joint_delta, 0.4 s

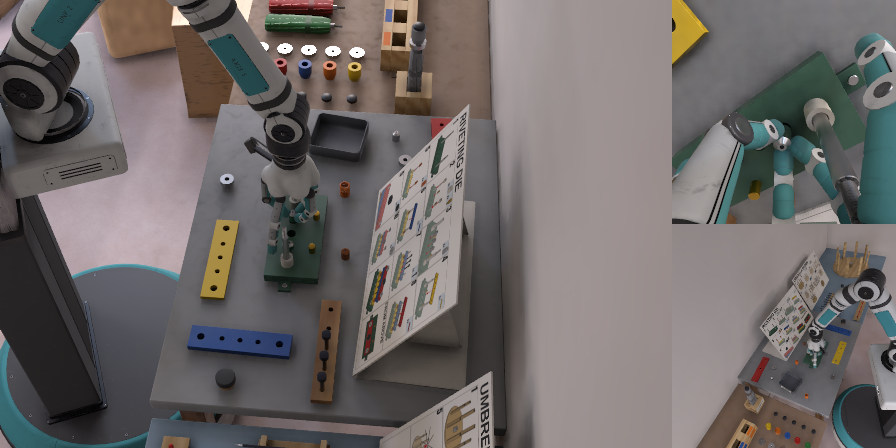R joints 26 29 124 0 27 -3, 441 -188 45, 0 0 -100, 92 -39 0, 11, tips 0 -14 146, 89 -29 145, 7 10 146, -9 11 146, -89 -29 145. Torso joints 686. Base. Camera 191 -1216 1346, 19 59 -79, 95 -31 0

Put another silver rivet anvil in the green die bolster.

R501510499500491499489t500510494i500500500m493493494r506492495l500500500
